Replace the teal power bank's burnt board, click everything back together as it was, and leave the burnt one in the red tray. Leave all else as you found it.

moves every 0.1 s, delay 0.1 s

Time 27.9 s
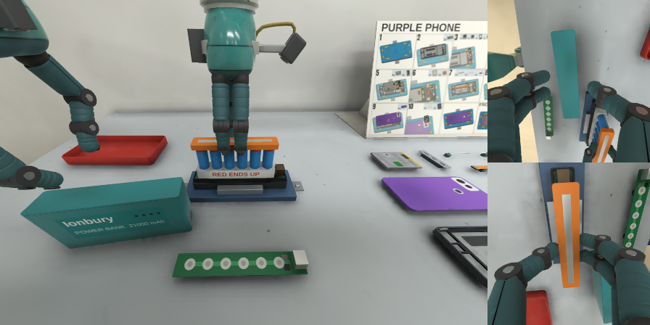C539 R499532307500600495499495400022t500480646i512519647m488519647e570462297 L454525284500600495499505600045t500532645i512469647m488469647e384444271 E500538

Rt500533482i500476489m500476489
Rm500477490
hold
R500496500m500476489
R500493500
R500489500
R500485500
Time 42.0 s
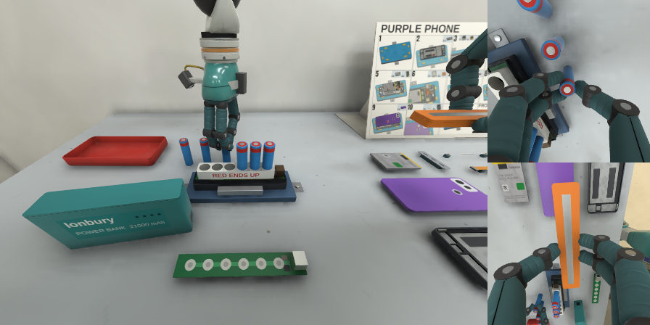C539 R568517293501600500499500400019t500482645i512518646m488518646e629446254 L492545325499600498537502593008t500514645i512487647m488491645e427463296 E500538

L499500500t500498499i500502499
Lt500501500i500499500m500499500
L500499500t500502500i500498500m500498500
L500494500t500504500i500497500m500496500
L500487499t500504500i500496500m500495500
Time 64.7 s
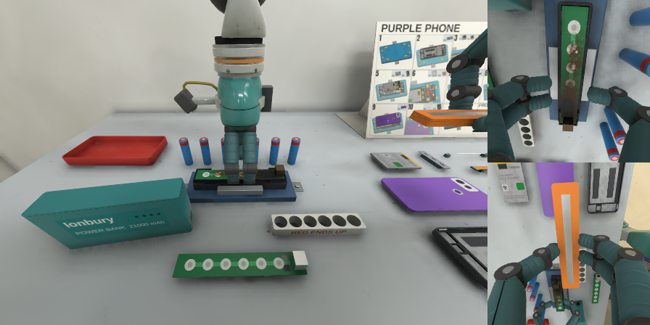C539 R568517293501600500499500400019t500482645i512517646m488517646e629446254 L500547304500600497500503600038t500529630i512474630m488474630e430462297 E500538

L500511500t500495500
L500508500i500505500m500505500
L500504500t500497500i500505500m500505500
Lt500497500i500505500m500505500
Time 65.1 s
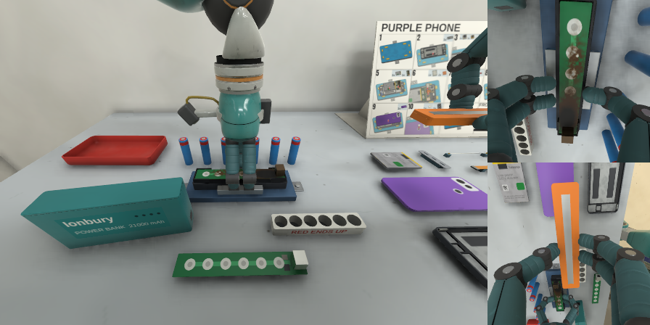C539 R568517293501600500499500400019t500482645i512517646m488517646e629445254 L500551304500600497500503600028t500524630i512479630m488479630e431464297 E500538

Lt500497500i500505500m500505500
Lt500496500i500505500m500505500
Lt500496499i500505500m500505500
Lt500500499i500501500m500501500
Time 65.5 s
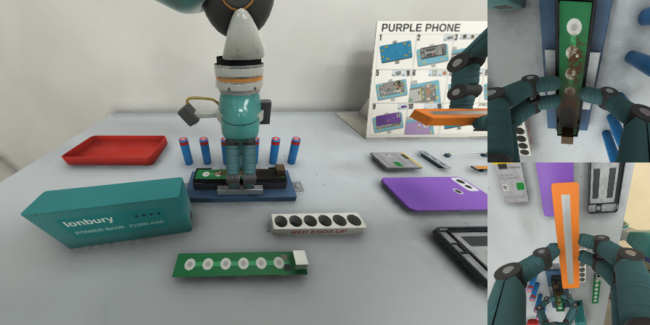C539 R568517293501600500499500400019t500482645i512517646m488517646e629445254 L500551304501600497500503600020t500521630i512484631m488484631e431464297 E500538

Lt500498498i500502498m500502498
Lt500496498i500503498m500503498
Lt500495498i500504498m500504498
hold
L500498500t500494498i500505498m500505498
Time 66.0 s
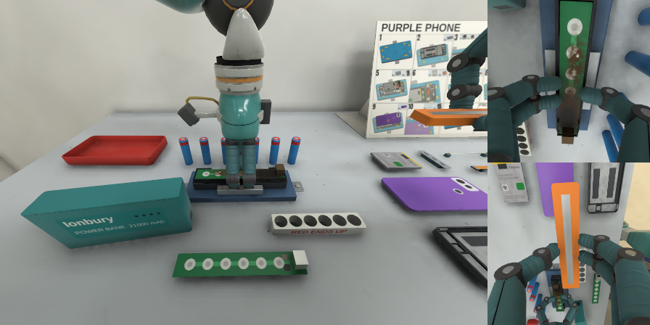C539 R568517293501600500499500400019t500482645i512517646m488517646e629445254 L500551304501600497500503600020t500521629i512484631m488484631e431464297 E500538

L500495500
L500489500
L500483500
L497474502
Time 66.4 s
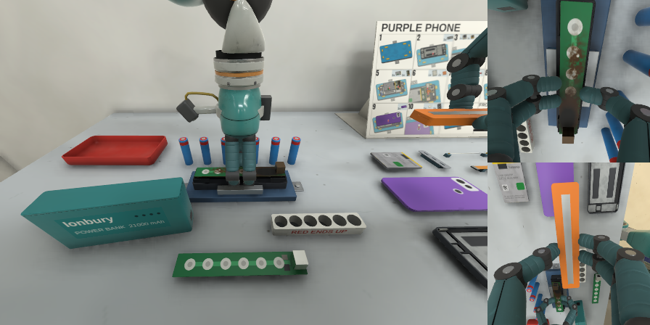C539 R568517293501600500499500400019t500482645i512517646m488517646e629445254 L500548304501600497500503600019t500521630i512484631m488484631e430463297 E500538

L492464504
L480467509
L464481516
L453494521
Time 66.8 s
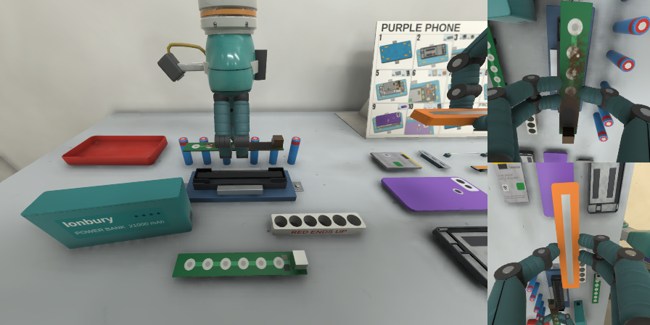C539 R568517293500600500499500400019t500482645i512517646m488517646e629445254 L496535306501600498500502600019t500521630i512484631m488484631e424455296 E500538

L450499523
L450500523
L451500522500500501500e471496486
L451501522e473496485
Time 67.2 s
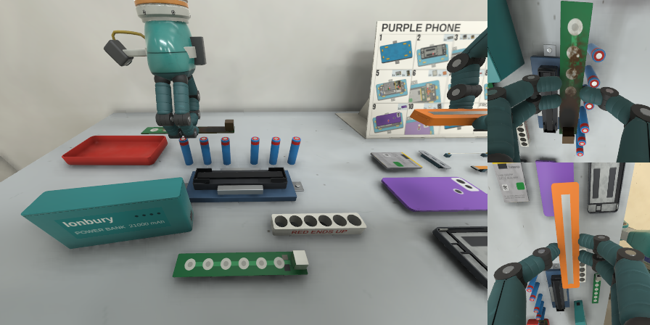C539 R568517293501600500499500400019t500482645i512517646m488517646e629445254 L475534316501600497500503600019t500521630i512484631m488484631e408453290 E500538

L451500523e475498485
L450503522e477501486
L450506522e480503487
L453510521504500501500e480504486
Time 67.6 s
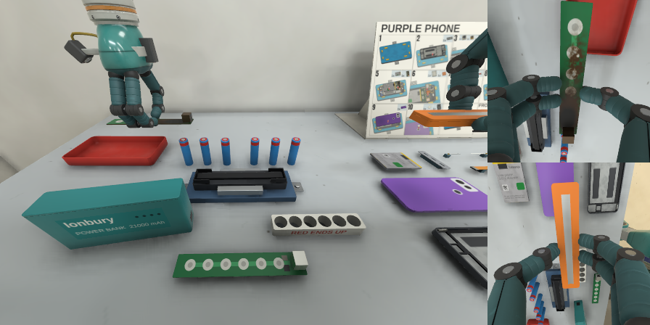C539 R568517293501600500499500400019t500482645i512517646m488517646e629446254 L454534326501600497500503600019t500521630i512484631m488484631e397453284 E500538

L455512520512500501500e476502481
L459518517516501500500e475504479
L463519515517501500500
L469518512514501500500
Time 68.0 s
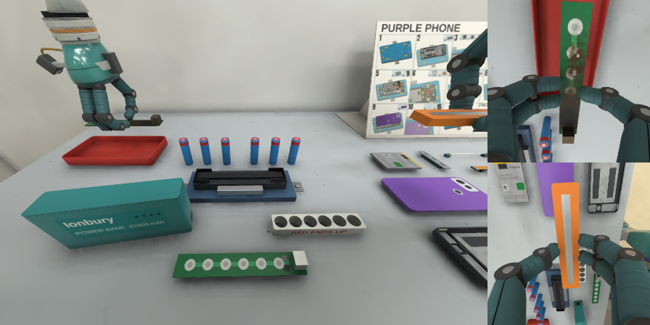C539 R568517293501600500499500400019t500482645i512517646m488517646e629445254 L434540335500599511500489599019t500521630i512484631m488484631e387455277 E500538

L480512508510501500500
L489506505506501500500
hold
L500500500
